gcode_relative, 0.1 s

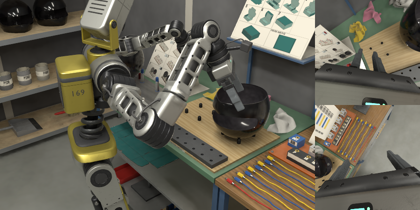R 338 -475 486, 43 -25 -87, -50 -86 0, 110. L 545 264 311, 55 15 -82, -30 -88 -36, 30. Base. Camera -184 -1278 954, 29 84 -47, 94 -33 -2

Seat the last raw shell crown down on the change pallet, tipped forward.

T2 G91 G1 X12.8 Y-20.8 Z-2.8 A-0.5 B0.1 C-0.3 S29.8
